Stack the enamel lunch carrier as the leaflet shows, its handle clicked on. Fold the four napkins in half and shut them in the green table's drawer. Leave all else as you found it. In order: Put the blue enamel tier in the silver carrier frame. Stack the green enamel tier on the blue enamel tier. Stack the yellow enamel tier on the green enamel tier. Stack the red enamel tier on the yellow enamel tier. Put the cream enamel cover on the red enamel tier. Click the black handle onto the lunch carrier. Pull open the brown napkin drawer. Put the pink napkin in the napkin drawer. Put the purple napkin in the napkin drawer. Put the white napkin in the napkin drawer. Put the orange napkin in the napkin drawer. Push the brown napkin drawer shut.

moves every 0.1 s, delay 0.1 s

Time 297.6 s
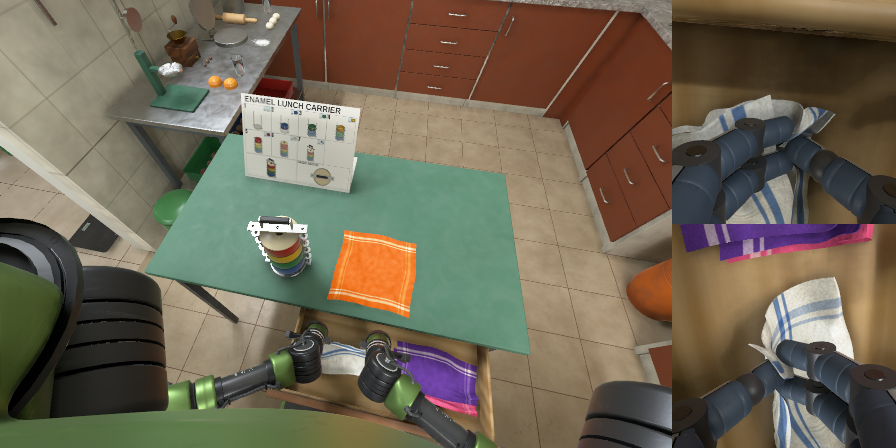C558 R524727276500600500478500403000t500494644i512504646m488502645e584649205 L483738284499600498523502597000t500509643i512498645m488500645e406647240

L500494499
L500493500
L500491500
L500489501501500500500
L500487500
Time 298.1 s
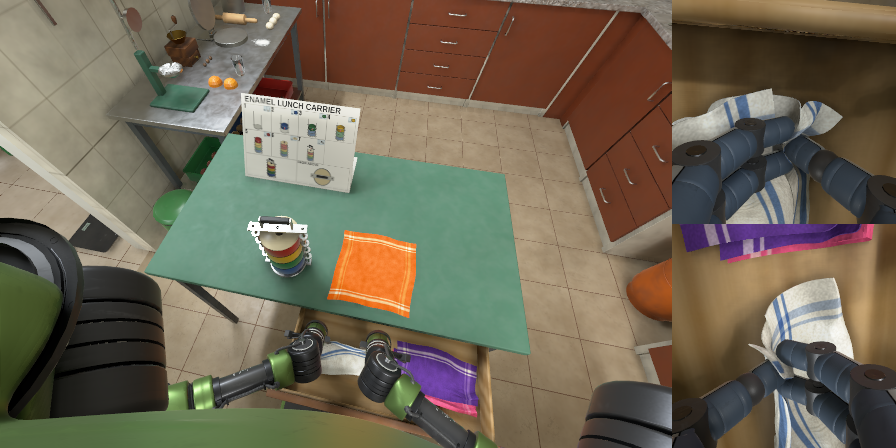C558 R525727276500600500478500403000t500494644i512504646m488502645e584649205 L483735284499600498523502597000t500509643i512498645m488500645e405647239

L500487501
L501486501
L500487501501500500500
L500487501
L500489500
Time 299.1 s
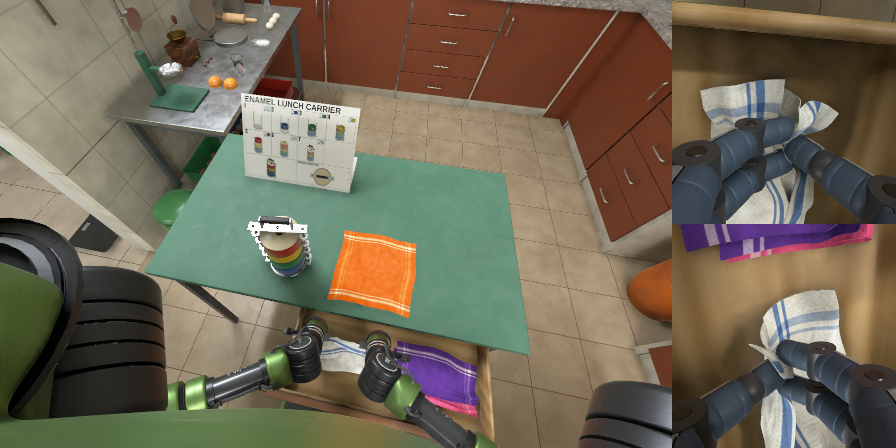C558 R525727276500600500478500403000t500494644i512504646m488502645e584649205 L483727285499600500523500597000t500509643i512498645m488500645e403646239

hold
hold
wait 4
R500498500 L500498500
R501496499 L500496500
R502492499 L500492500
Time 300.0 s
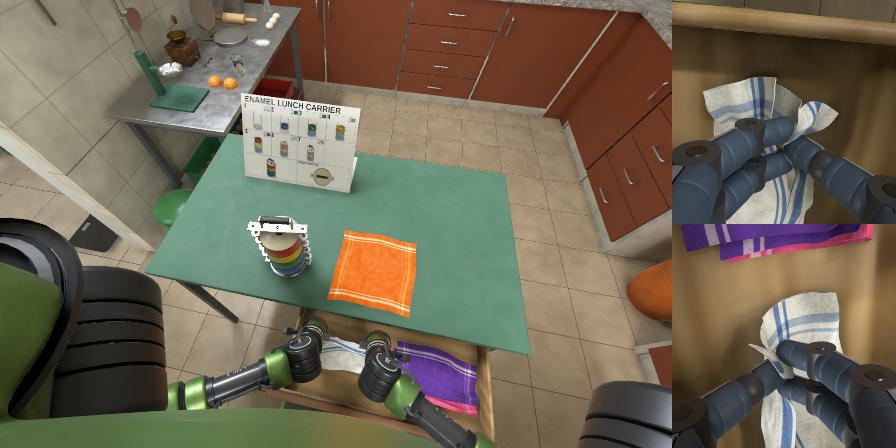C558 R525726276500600500478500403000t500494644i512504646m488502645e584649205 L483726285499600500523500597000t500509643i512498645m488500645e403645239

R502488499 L500488500
R502484499 L499484500
R502481500 L499481501
R503479500 L499479501
R503477500 L499476501
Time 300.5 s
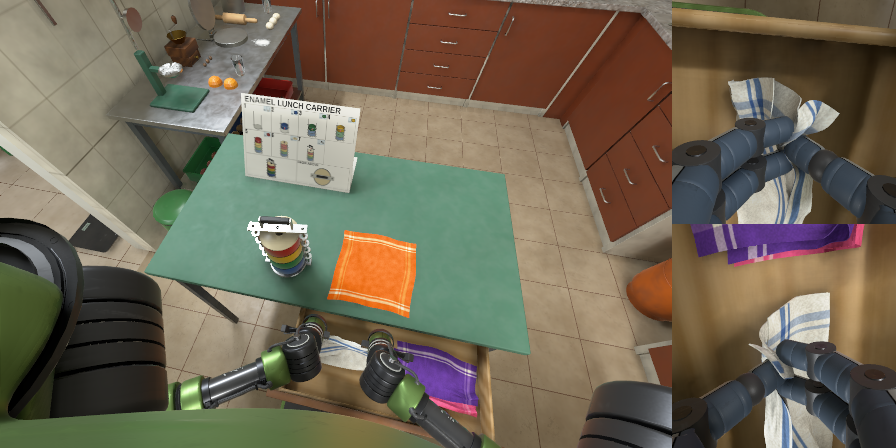C558 R525720276500600500478500403000t500494644i512504646m488502645e586648203 L483720285500600500523500597000t500509643i512498645m488500645e401645238

R502475501 L499474502
R502474501 L499473502
R502472502 L500472503
R502472502 L500472503
R502471503 L500471503
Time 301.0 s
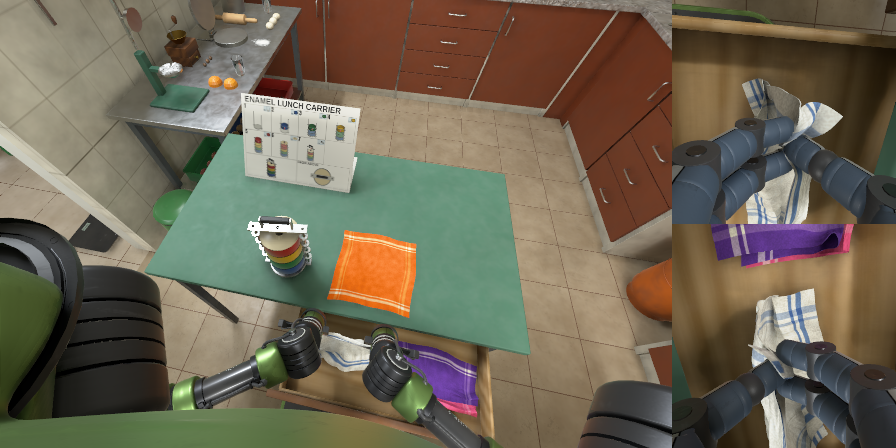C558 R526709276500600501478500403000t500494644i512504646m488502645e586647201 L483709286500600500523500597000t500509643i512498645m488500645e401644236

R502471503 L500471503
R502471503 L499471503
R502472503 L500472504
R502473504 L500473505
R502475505 L500475506
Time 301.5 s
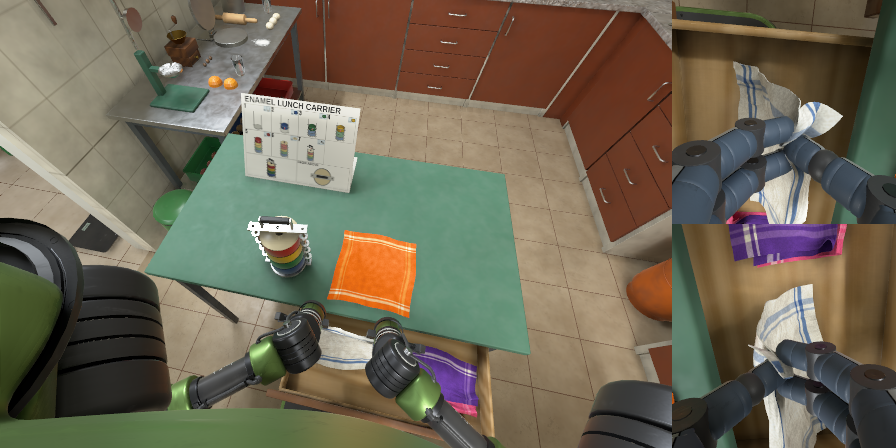C558 R527697278500600501478500403000t500494644i512504646m488502645e585647201 L483697288500600500523500597000t500509643i512498645m488500645e402644234

R502476506 L500476507
R502478507 L501477508
R503478508 L501478508
R503479508 L501479508
R503480507 L501480507
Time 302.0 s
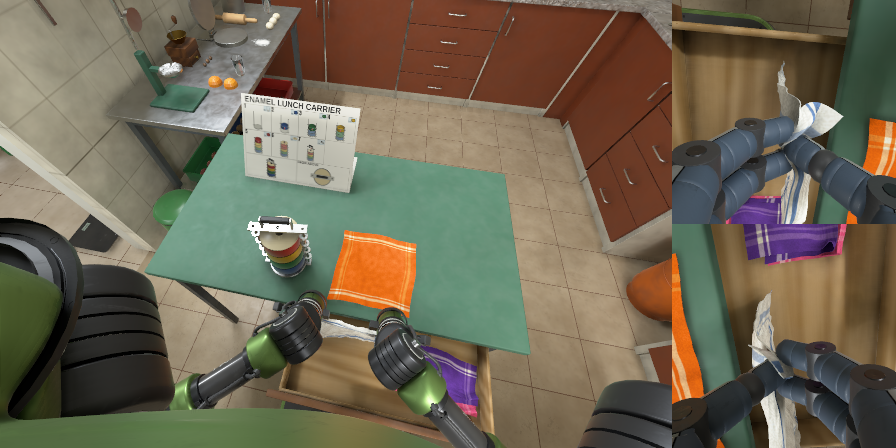C558 R528687281500600500478500403000t500494644i512504646m488502645e581649201 L484688291500600500523500597000t500509643i512498645m488500645e406646233

R502483506 L501482507
R502487505 L501486505
R501491504 L500491504
R501495502
hold
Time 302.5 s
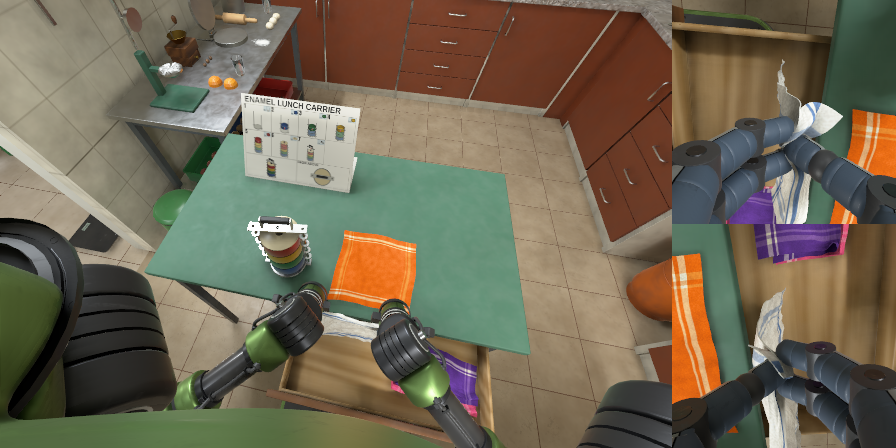C558 R528682283500600500478500403000t500494644i512504646m488502645e578650202 L484682293500600500523500597000t500509643i512498645m488500645e409647233

L500499500
hold
hold
hold
hold
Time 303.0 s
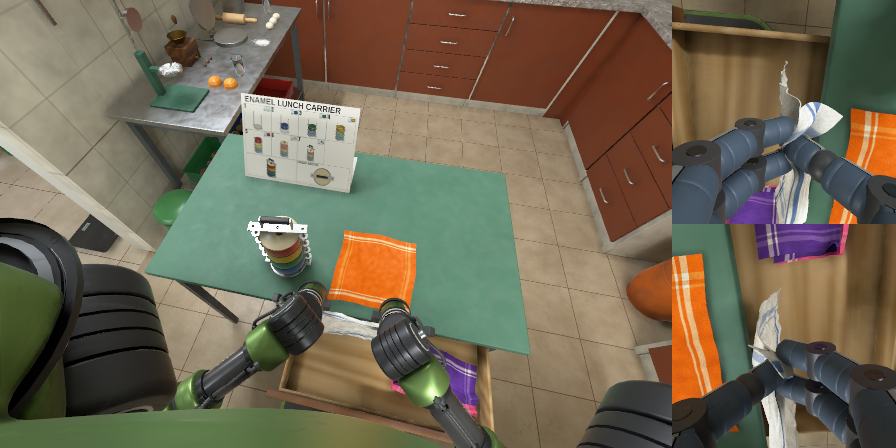C558 R528682283500600500478500403000t500494644i512504646m488502645e578650202 L485682293500600500523500597000t500509643i512498645m488500645e409647233

hold
hold
hold
hold
hold
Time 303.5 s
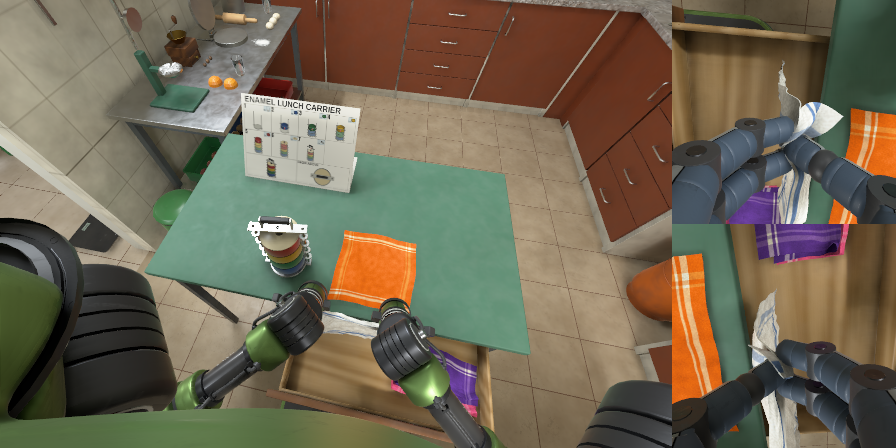C558 R528682283500600500478500403000t500494644i512504646m488502645e578650202 L485682293500600500523500597000t500509643i512498645m488500645e409647233

hold
hold
hold
hold
hold
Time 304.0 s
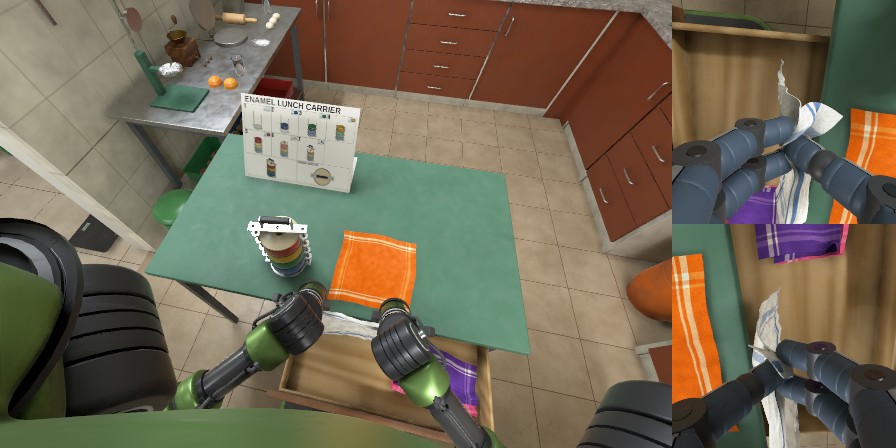C558 R528682283500600500478500403000t500494644i512504646m488502645e578650202 L485682293500600500523500597000t500509643i512498645m488500645e409647233

hold
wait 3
L499500501
R501501501 L500501502
R502501503 L500501504
R502502506 L501502507
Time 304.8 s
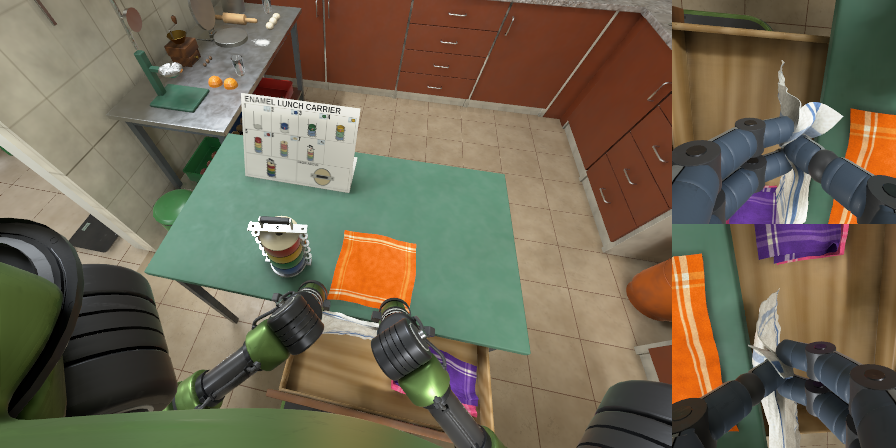C558 R528682283500600500478500403000t500494644i512504646m488502645e577650202 L485682293500600500523500597000t500509643i512498645m488500645e410647233

R503502509 L501502510
R503504512 L502503512
R504504513 L502504513
R503506511 L502506511
R503508507 L501508508
